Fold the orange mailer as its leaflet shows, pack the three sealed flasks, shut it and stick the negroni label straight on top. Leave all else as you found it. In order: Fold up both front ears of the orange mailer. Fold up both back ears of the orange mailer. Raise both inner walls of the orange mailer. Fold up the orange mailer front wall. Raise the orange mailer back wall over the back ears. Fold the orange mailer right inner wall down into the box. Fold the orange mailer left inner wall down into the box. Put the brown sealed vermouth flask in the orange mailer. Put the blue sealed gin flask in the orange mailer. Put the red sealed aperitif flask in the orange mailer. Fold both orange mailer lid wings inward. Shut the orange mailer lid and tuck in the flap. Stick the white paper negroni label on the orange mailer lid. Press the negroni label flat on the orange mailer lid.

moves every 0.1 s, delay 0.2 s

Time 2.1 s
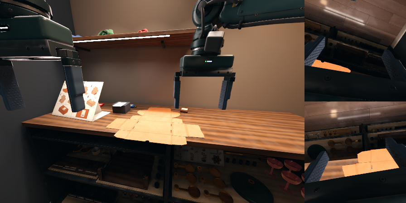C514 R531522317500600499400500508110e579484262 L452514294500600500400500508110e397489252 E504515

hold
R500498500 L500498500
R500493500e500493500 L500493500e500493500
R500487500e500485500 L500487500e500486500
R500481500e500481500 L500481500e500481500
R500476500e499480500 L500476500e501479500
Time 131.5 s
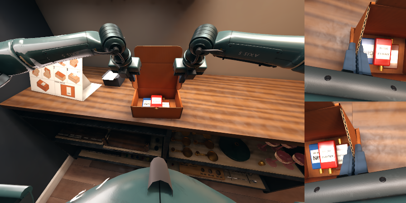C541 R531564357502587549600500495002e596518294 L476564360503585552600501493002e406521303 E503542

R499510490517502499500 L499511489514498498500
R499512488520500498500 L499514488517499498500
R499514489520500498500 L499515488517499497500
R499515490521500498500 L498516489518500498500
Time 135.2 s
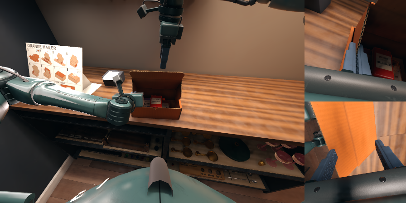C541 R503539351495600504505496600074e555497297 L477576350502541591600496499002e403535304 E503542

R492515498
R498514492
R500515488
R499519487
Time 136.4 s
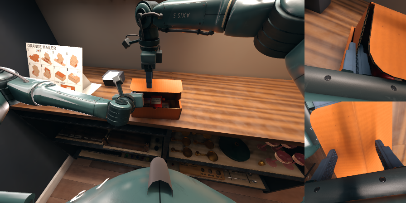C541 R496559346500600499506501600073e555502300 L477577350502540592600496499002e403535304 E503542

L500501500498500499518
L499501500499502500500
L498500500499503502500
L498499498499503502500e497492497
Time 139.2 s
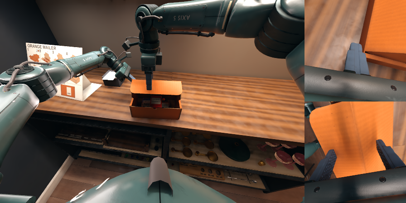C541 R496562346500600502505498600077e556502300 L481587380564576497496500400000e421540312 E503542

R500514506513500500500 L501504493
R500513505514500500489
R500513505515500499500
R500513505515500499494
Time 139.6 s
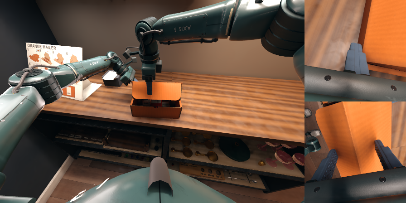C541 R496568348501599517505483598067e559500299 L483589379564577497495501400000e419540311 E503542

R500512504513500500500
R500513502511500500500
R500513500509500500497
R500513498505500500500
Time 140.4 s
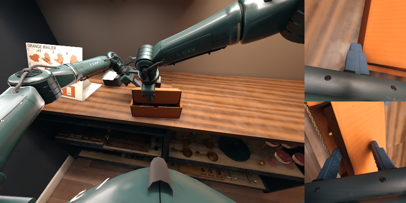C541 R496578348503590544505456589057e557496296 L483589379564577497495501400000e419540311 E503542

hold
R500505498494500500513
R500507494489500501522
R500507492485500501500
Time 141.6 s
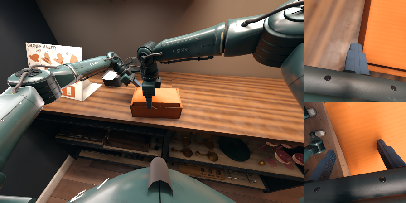C541 R496583342500600503505497600080e558509303 L483589378564577497495500400000e419540311 E503542

R500506499
R500504499
hold
hold
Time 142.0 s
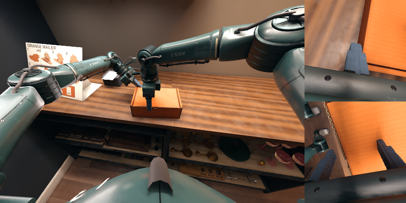C541 R496586342500600501506499600080e558511304 L483589378564577497495500400000e419540311 E503542

R502481496500496499461e501487495 L489490508
R504461492502491497500e503474489 L478477513499499501540
R509459484506480492500 L471469502496494503500
R515470474510469487500 L471472483492488507500
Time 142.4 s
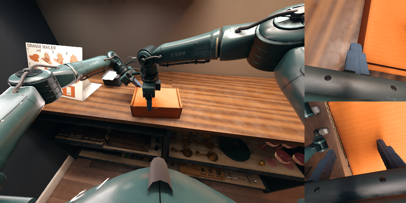C541 R496578340502600503499497600068e559505301 L479585381563577497495499400004e421538311 E503542

R517475471511464484500 L474480468488482510500
R516477472510465483500 L478487457485478512500e457469475
R513481477508471485500 L479490452485476513500
R510485483506479488500 L479490452486475513500
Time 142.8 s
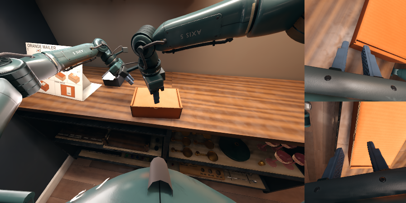C541 R503567330516596521455488588041e563492293 L469576372555584498517487402036e404527303 E503542

R506492491503489493500 L480491453487475513500
L480491453488474513500
L479490453490473514500
L478489453491473514500e483479471
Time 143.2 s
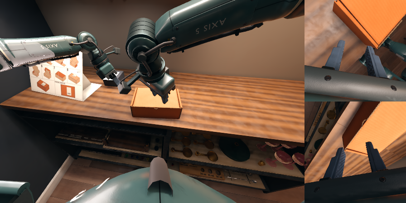C541 R506562324522592534432490572041e564487289 L460572351538592499556476420040e391517291 E503542

L479489453492473513500e485481471
L479490453493472513500
L478490453495471513500
L479489454496472513500
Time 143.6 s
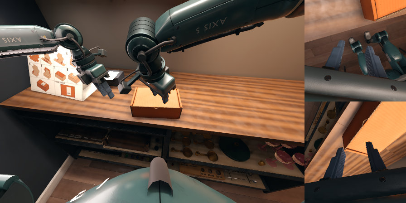C541 R506562324522592533432490573041e564487289 L449567327517599500590484458040e383509278 E503542

L482490462498477511500
L487493472499483508500
L493497485499491505500
L498499495499497502500
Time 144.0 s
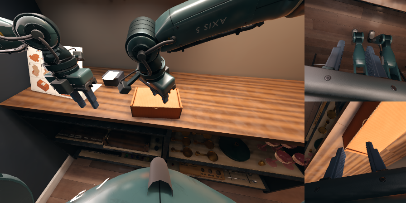C541 R506562324522592533432490573041e564487289 L442563312503600501599497490040e378507268 E503542

hold
L500500501499500500500
hold
B500501501
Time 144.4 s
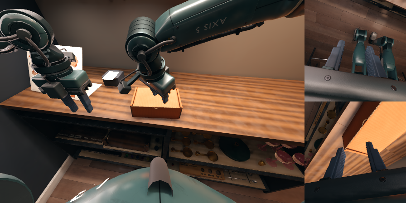C541 R506562324522592533432490573041e564487289 L441562309500600500600500495040e378507268 E503542

B504503509
B512509523
L499500501 B520516539
B526522552
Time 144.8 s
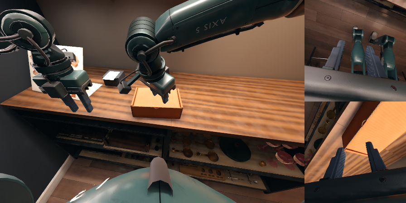C541 R506561324522592534432490573041e562488292 L441562309500600500600500495040e377507268 E503542

B531525562
R499500499 B533527567
B533528567
B531527563
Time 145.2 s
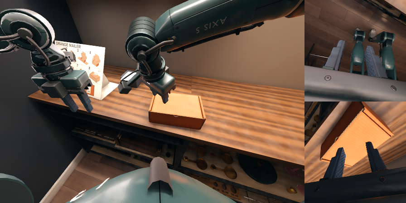C541 R506562324522592533432490573041e561487293 L441562309500600500600500495040e376507267 E503542

B527523556
B521518545
B515512530
B507505513
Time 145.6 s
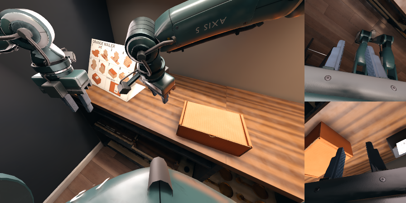C541 R506562324522592533432490573041e563487291 L441562309500600499600500495040e377507267 E503542

hold
hold
hold
hold
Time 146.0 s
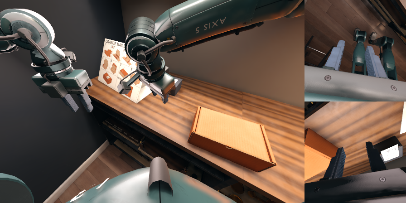C541 R506562324522592533432490573041e564487289 L441562309500600500600500495040e378507268 E503542

hold
hold
R503504515502487489500
R505508530504473478500
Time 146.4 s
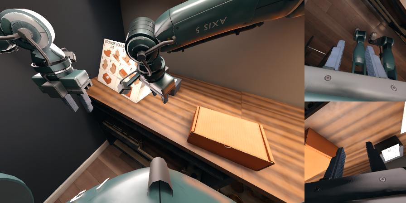C541 R506562324522592533432490573041e564487289 L441562309500600499600500495040e379507268 E503542

R505509535505469473500
R506508535504470472500
R506507534503472470500
R505508534502474469500e473505502
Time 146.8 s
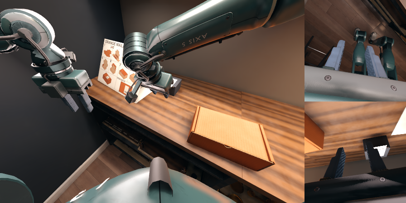C541 R508565336534580549410512542041e556490292 L441562309500600499600500495040e379507268 E503542

R505507534501475467500e472508503
R505506534500477466500e482519511
R505507534499480465500e491532519
R505508534498482463500e495538521
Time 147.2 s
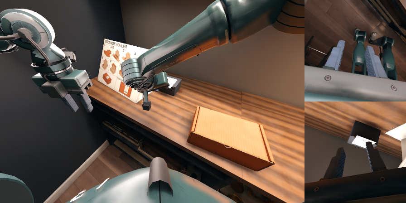C541 R511568351545560566417555507041e545496295 L441562309500600500600500495040e379507268 E503542

R505507533497484462500e496540519
R504506531497486463500e496538515
R503506526498489468500e494528509
R502504519499493476500e496521506
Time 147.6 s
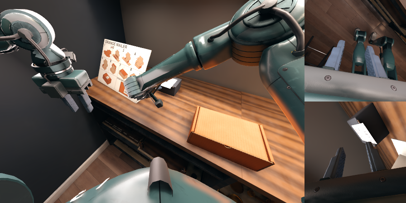C541 R513571366552535578459590487041e543512303 L441562309500600499600500495040e379507268 E503542

R501501510499496487500e499513504
hold
hold
hold
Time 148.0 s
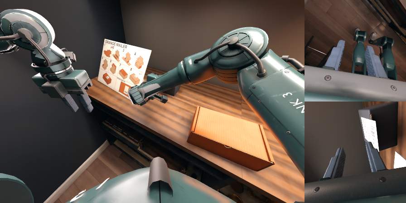C541 R513573373553521582489598482041e542518305 L441562309500600499600500495040e379507268 E503542

hold
R500518504502500499500
R500534509504500497485e494538507
R502534513504499497500e498538506
R507524516503499498500
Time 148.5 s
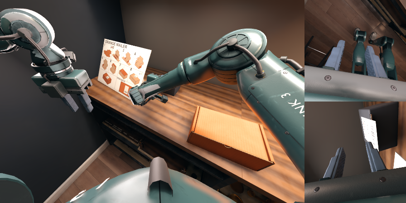C541 R513580375553517583491598485035e541526306 L441562309500600500600500495040e379507268 E503542

R510513517502500499500
R510505516501500500500
R507501511
hold
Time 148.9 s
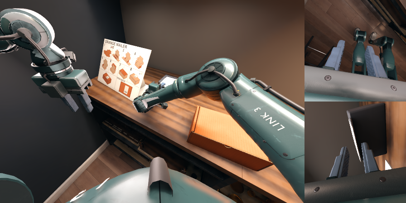C541 R517587381554514583493599488026e540534307 L441562309500600500600500495040e379507268 E503542

hold
R500500500500500500474
R500500500
hold
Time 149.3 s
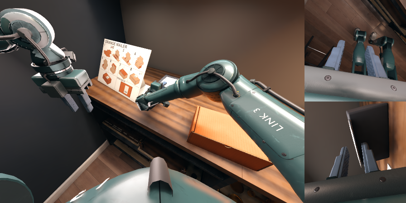C541 R518587383553514584493599488025e541534307 L441562309500600499600500495040e379507268 E503542

hold
hold
hold
R500500500
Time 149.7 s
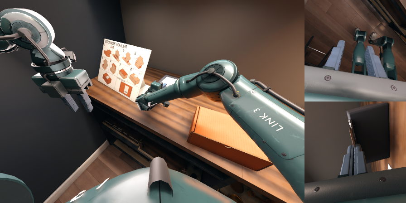C541 R518586383553513584493599489000e541534307 L441562309500600500600500495040e379507268 E503542

R499494499
R498487498
R496480494
R495476492
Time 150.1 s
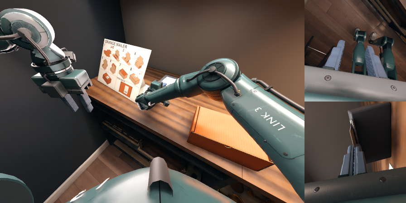C541 R517584383553514584493599488000e541531307 L441562309500600499600500495040e379507268 E503542

R495475492
R495477492
R497486495
R499495498
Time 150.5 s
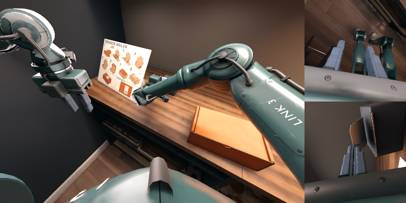C541 R515574379553514584493599488000e542523306 L441562309500600499600500495040e379507268 E503542

R500500500
hold
R499500498500499500500 L503500502500502499478
R497497485500492500500 L518499514500512497500
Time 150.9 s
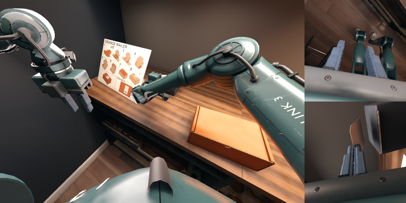C541 R515572379553514584493599488000e542522306 L441562309500600499600500495040e379507268 E503542

R495493472500485500500e522478498 L534499528501522494500
R495492465500482500500 L542499534501527493500
R493493463500482500500 L543499534502527493500
R492492463500482500500 L542499534503527492500
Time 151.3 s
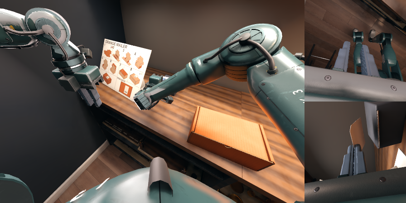C541 R513570368536514592495599487000e549514304 L453562319507600499594493468018e387504279 E503542

R492492465500482500500 L542498534504528491500
R494494470500485500500 L542498534505528491500e530504528
R496496478499489500500 L542498534506527492500
R498498488500494500500 L542498535506527492500
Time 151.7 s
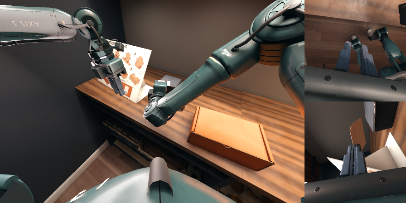C541 R510567353512514598499599486000e556505301 L472561334518598498572485432018e400505293 E503542

L542498535507527492500
R500500501500500500500 L542499535508526492500
L542499534509526492500
R500500500 L542498534509526491500
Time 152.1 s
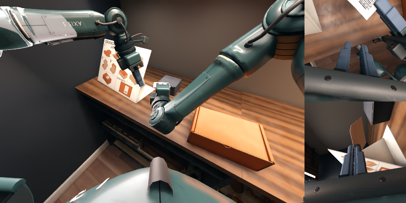C541 R509566350506514599499599486000e557503300 L490561349529596498537487408018e416510304 E503542

L540498534509525492500
R500500500 L533499529509521493500
L525499521507515495500
L513499511504508497500
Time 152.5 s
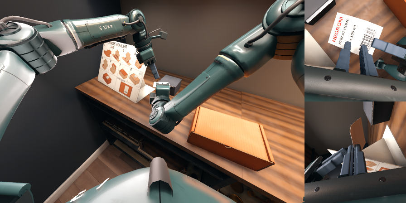C541 R509566350506514599499599486000e557503300 L507560363538592497500496400018e434517311 E503542

L504499504
hold
hold
B499499499
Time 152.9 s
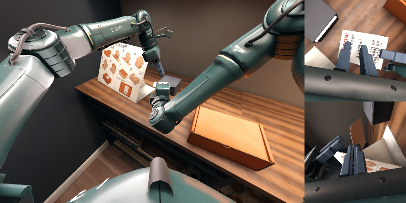C541 R509566350506514599499599486000e557503300 L511560366541591497493500400018e439519312 E503542

B494497491
B486492477
B475487460
B466482447
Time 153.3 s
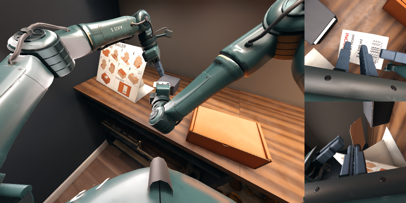C541 R510566350506514599499599486000e558503300 L511560366541591497493500400018e439519311 E503542

B461479438
B458478434
B458479434
B461480438
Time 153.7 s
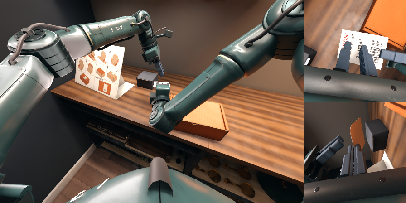C541 R509566350506514599499599486000e557503300 L511560366540591497493500400018e439519312 E503542

B467483447
B475487459
B484492474
hold
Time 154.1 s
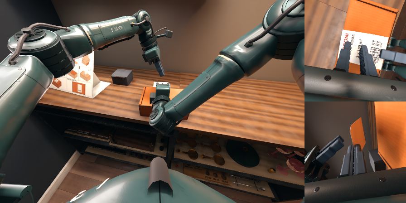C541 R509566350506514599499599486000e557503301 L510560366540592497493500400018e438519312 E503542

hold
hold
hold
hold
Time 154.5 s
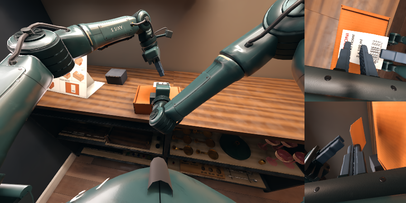C541 R509566350506514599499599486000e558503300 L510560366541591497493500400018e439519312 E503542

hold
hold
R504506501 L504510502
R508512502 L507520503
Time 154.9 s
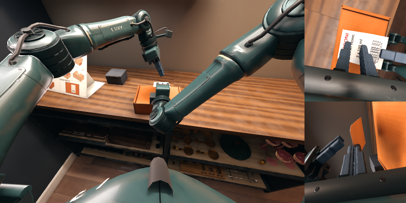C541 R509566350506514599499599486000e557503300 L511560366541591497493500400018e439519312 E503542

R507516502 L505522502
R502516501 L501517501
R499515500 L499514500
R500515500499500500500 L499512500
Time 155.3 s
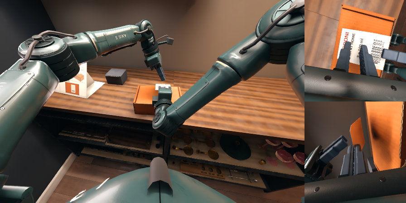C541 R512572351506514599499599486000e557507302 L512568367540591497493500400018e440523313 E503542

R500514500497500500500 L500513501
R500513499494500500500 L500515500
R500512499492500501500 L500518500
R500510499492500501500 L500519500
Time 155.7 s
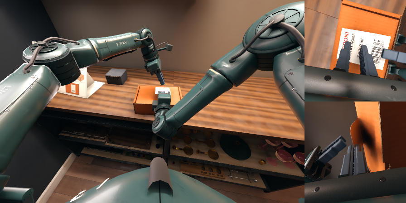C541 R512578351506518598499598482000e556510303 L512574367540591497493500400018e439526313 E503542

R500506499495500500500 L500519500
R500502500 L500517500
L500515500
L500511500
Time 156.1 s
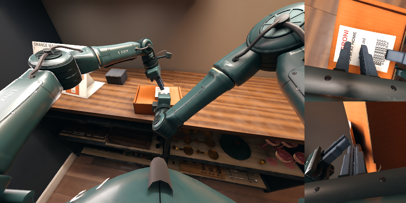C541 R512581350506526596498597474000e558510303 L512582367540591497493500400018e439530314 E503542

L500507500
R500498500500500500513
R500496500
R500494499
